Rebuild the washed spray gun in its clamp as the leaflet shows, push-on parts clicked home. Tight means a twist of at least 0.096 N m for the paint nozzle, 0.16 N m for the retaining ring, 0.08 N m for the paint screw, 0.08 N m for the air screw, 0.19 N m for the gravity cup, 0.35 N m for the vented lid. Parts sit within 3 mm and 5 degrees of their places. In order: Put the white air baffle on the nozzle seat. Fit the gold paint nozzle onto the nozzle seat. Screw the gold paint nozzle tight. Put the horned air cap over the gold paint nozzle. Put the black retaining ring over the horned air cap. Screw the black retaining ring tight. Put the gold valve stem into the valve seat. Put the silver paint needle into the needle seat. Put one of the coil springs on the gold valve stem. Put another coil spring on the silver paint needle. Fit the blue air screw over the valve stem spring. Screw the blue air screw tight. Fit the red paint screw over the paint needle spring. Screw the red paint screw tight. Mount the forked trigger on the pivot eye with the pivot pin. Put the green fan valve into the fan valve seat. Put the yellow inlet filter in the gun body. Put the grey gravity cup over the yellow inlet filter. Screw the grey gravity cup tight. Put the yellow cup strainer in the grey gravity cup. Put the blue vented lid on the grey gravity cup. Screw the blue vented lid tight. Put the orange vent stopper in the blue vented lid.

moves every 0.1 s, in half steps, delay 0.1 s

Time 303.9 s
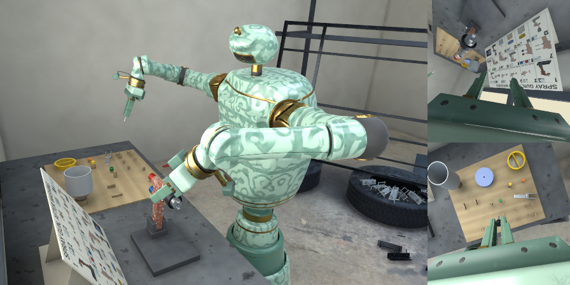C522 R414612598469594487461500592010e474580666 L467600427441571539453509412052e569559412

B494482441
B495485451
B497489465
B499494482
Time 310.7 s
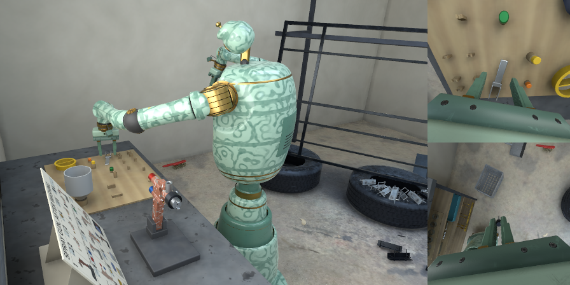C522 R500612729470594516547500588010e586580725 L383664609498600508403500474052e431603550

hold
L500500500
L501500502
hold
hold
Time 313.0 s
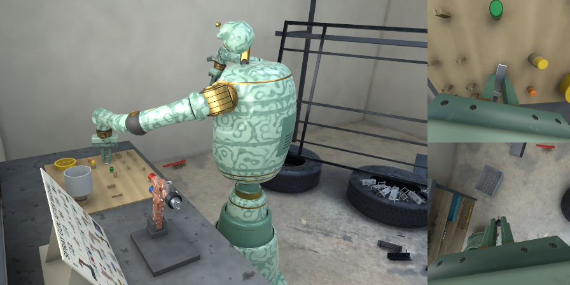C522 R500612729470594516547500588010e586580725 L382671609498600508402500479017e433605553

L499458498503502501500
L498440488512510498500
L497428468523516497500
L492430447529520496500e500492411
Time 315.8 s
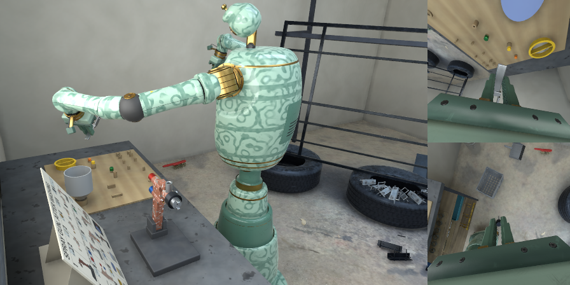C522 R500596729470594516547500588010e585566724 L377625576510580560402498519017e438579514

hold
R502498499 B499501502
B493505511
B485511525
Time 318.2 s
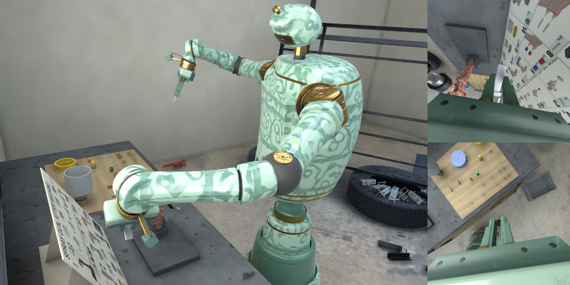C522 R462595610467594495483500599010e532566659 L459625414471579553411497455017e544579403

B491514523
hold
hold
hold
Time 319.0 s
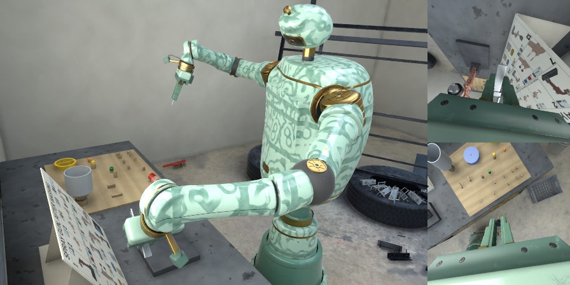C522 R461595602467594493479500598010e530566654 L466625406469580552413497452017e552579398

hold
hold
hold
L512518518513500507500
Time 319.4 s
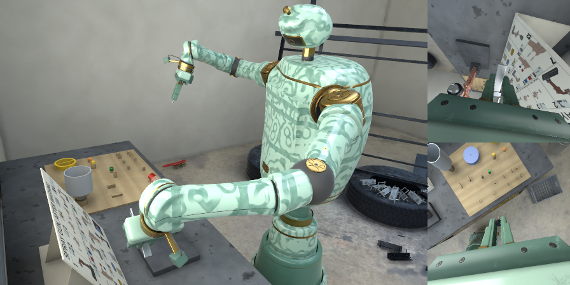C522 R461596602467594493479500598010e530566654 L466625406469580552413497452017e552579398

L525536534525500514500
L533544537530498518500
L538546537532498517500
L541546535532500517500
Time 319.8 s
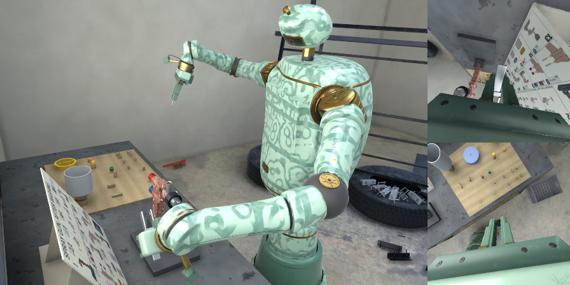C522 R461595602467594493479500598010e530566654 L472634414461564566413498451017e563589397

L540544533530500518500
L539546536530498518500
L537544539532498517500
L531542545532500517500
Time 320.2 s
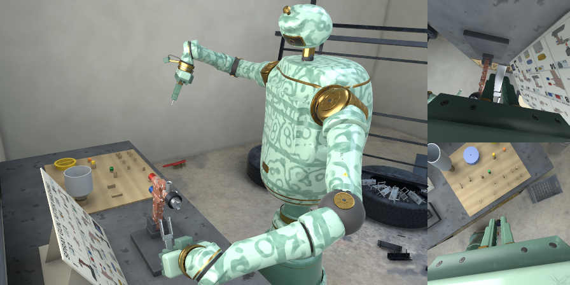C522 R461596603467594493479500598010e530566654 L480644422453541578414498450017e572599398

L525540550531500515500
L513532554529500516500
L503522553529500516500
L497510542529500516500
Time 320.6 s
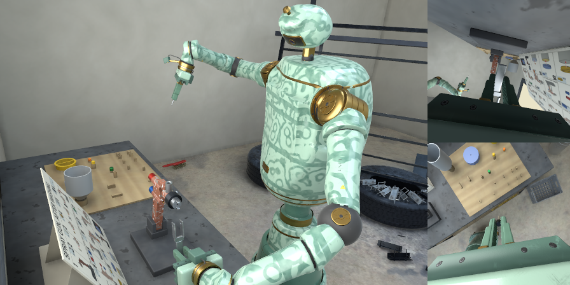C522 R461596603467594493479500598010e530566654 L483651433450516585414499450017e573610406

L496502531528500515500
L496500518518500508500
L499498507
L501498502
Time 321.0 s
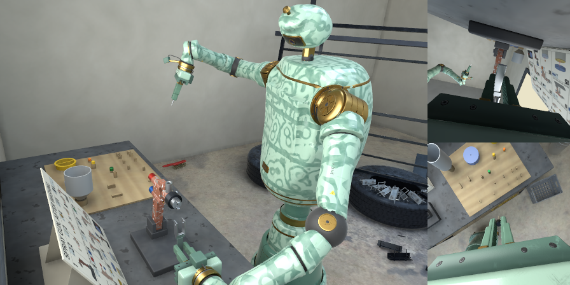C522 R461596603467594493479500598010e530566654 L483651437449501586414500449017e570615411

hold
L497500504
L485498526
L471498552501500502500
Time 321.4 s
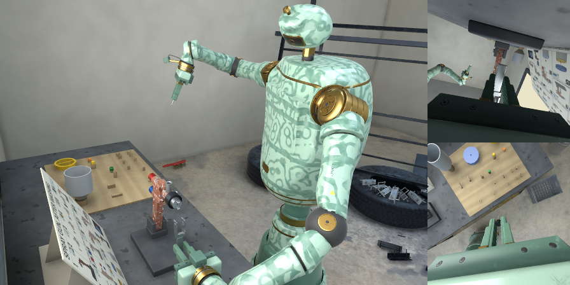C522 R461596602467594493479500598010e530566654 L481651440450501586414500450017e569615411

L465498562
L466498563
L467498561
L467496558500498500500
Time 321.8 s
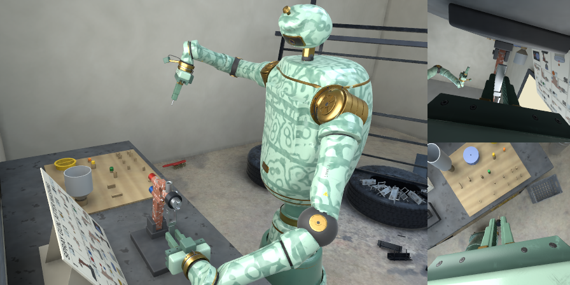C522 R461596603467594493479500598010e530566654 L474650453450500586414500450017e565619417

L476494544
L485488528
L491480514
L496476505
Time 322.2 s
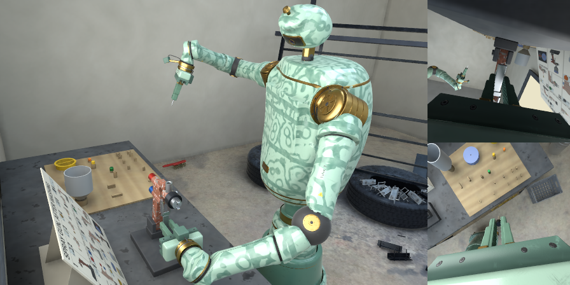C522 R461596603467594493479500598010e530566654 L470648460449500586414500449017e564620418

L500484500
hold
hold
hold
L500482500
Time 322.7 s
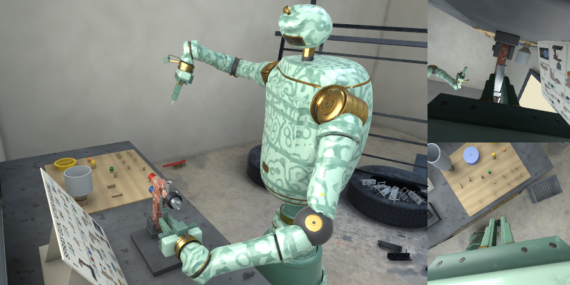C522 R461596603467594493479500598010e530566654 L470646460449500586414500449017e565619418

L500466500501500502500
L501470497
L501482497
L500488500
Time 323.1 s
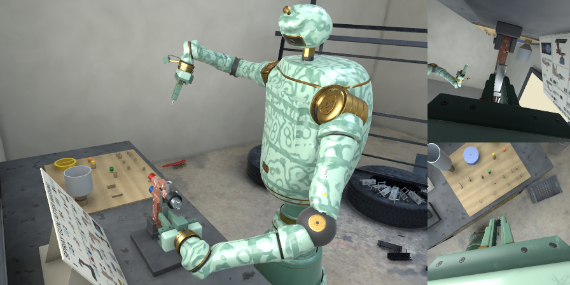C522 R461596603467594493479500598010e530566654 L470641460449500586414499449017e566618415

L500488500
hold
hold
hold
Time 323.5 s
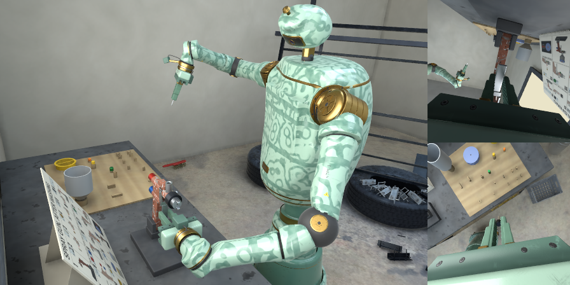C522 R461596602467594493479500598010e530566654 L470640460449500586414499449017e567617415

L501494502
L499496503
hold
L500496500
hold
L501496502
L504496503502498499500
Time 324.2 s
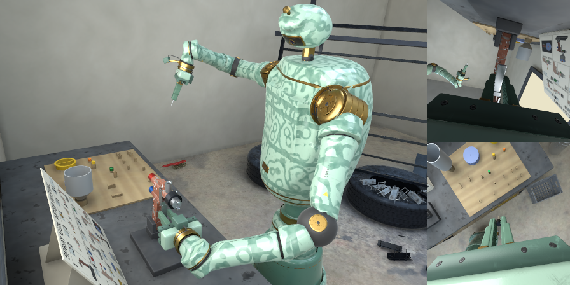C522 R461596602467594493479500598010e530566654 L469640460449500586414499449017e566618415

hold
L504496503
hold
hold
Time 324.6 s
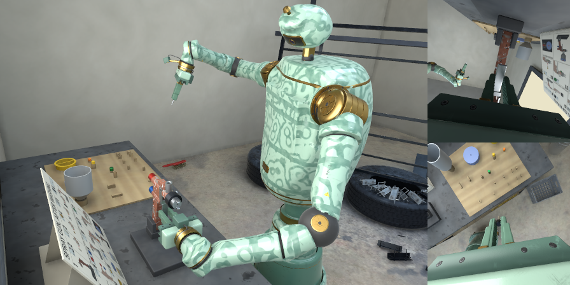C522 R461596603467594493479500598010e530566654 L470639461448499585415500448017e567618415

hold
L500500500
hold
hold
hold
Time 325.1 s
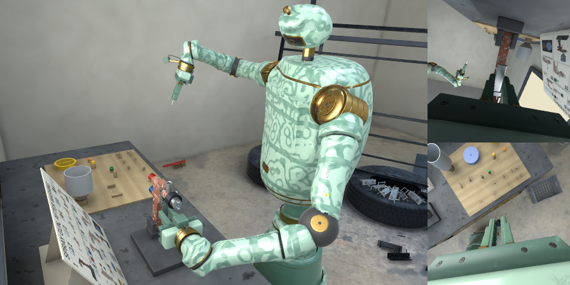C522 R461596603467594493479500598010e530566654 L470640461448499586414500448017e567618415

hold
L501498502
hold
L502498499
L502498499
hold
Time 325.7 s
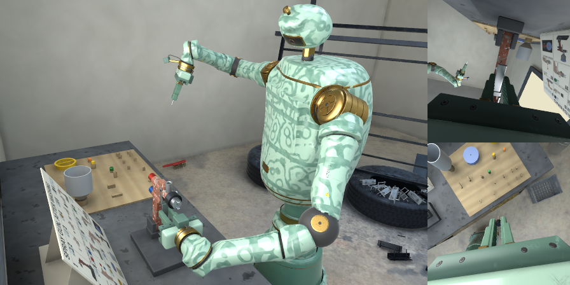C522 R461596603467594493479500598010e530566654 L470639461448499586414500448017e567618415

L500498500
L500492500
L500488500
L502486499
L502486499
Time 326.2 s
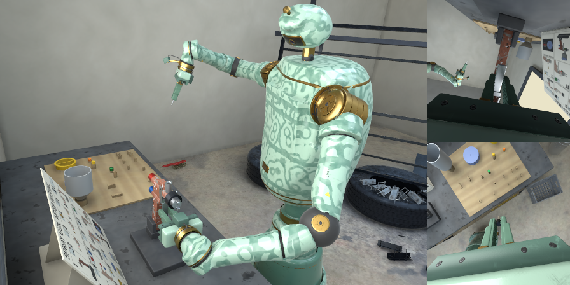C522 R461596603467594493479500598010e530566654 L470638461448499586414500448017e568617414

L500490500
L500496500
hold
hold
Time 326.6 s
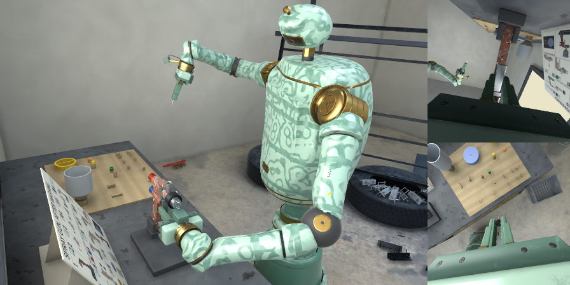C522 R461596603467594493479500598010e530566654 L470636461448499586414500448017e568617414

R495496457509498504500
R489496415520496508500
R473508403524496510500
R464526406521494514500
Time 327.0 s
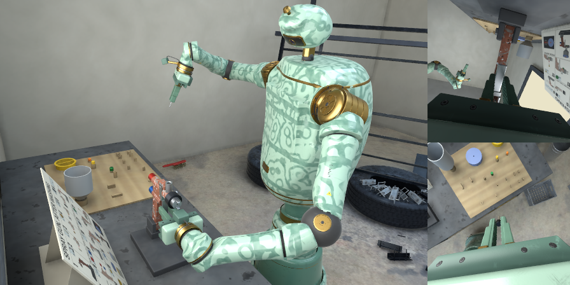C522 R458596588463593503477487597010e515570644 L470636460448499586414500448017e568617414

R463540413518492517500
R466544414517492518500
R470546409516492521500
R475544407512490523500
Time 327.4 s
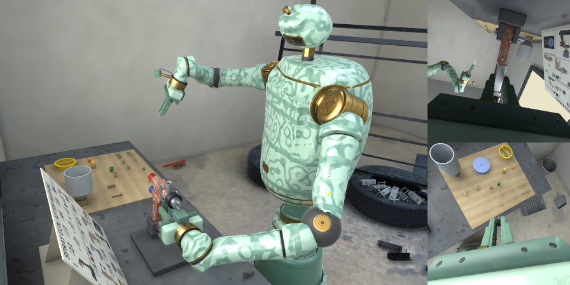C522 R450605569450586513475472592010e502577628 L470636461448499586414500448017e568617414

R485542404510488522500
R496536403508486523500
R505530398507484526500e481548422
R513526396506482524500
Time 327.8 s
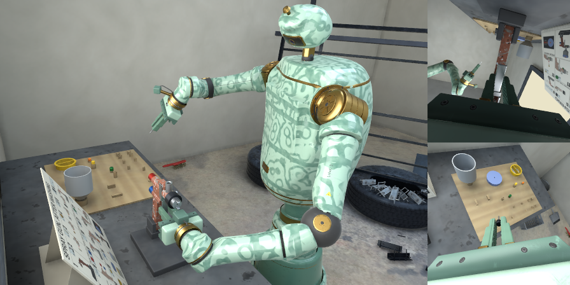C522 R448613547435575512472461587010e495587611 L470636461448499586414500448017e568617414

R520520397506482524500
R527514397504482525500
R536508397502480526500
R541506399501478524500
